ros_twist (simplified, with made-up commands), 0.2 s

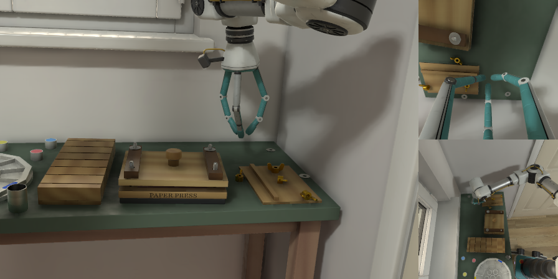R 576 -435 82, 8 -10 -99, 97 -21 10, 15, tips 0 -14 200, 12 7 199, -12 7 199. Base. Camera -451 -380 380, 95 2 -30, 4 -100 5

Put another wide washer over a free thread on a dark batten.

twist: {linear: {x: 0.182, y: -0.135, z: -0.061}, angular: {x: -0.04, y: -0.45, z: -1.75}}
gripper: {position: 0.015}
thumb: {thumb_x: 0.000, thumb_y: 0.000, thumb_z: 0.000}
index: {index_x: 0.000, index_y: 0.000, index_z: 0.000}
middle: {middle_x: 0.000, middle_y: 0.000, middle_z: 0.000}
cmd_vel: {linear: {x: 0.000, y: 0.000}, angular: {z: 0.00}}
